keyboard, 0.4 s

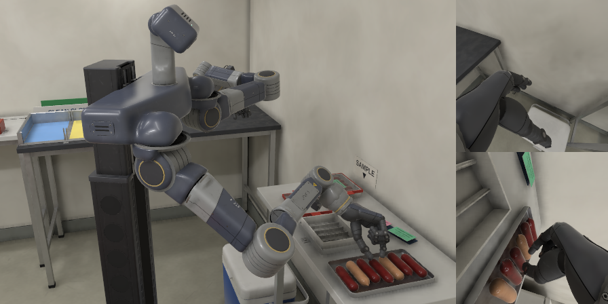R 376 646 944, 17 72 -67, 97 0 25, 8, tips 15 31 124, 15 64 125, 6 44 74, -10 40 66, -22 39 60. L 53 494 1714, 40 84 -36, -50 -13 -85, 96, tips 15 12 123, 21 -106 124, 4 -106 125, -13 -107 122, -28 -104 102. Base. Camera 694, 0 36 93, 100 1 0

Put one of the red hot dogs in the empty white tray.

R> f14 thumb -1 -6 1 index -1 4 1 middle 0 0 2 little 0 0 1
